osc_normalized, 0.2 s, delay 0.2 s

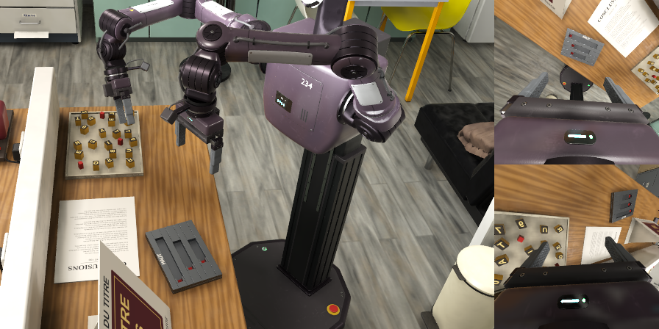R 417 -389 986, 14 54 -83, 26 79 56, 110. L 510 48 1193, 0 0 -100, 0 -100 0, 110. Base. Camera 1175 826 2029, -56 -52 -64, -74 67 10

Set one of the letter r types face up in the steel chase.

[0.078, 0.093, -0.065, -0.052, 0.012, 0.111, -1.00, 0.000, 0.000, 0.000, 0.000, 0.000, 0.000, -1.00, 0.000, 0.000, 0.000]
